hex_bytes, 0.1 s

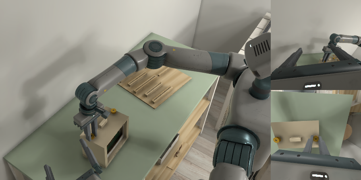R -153 1037 776, 0 100 0, -64 0 -76, 24. L -194 815 526, -45 11 88, 79 -41 46, 128. Base. Camera 1223, 3 70 72, 100 -4 0

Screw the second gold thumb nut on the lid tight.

8018018008097E8AA2FFF800800800800800800000800800800
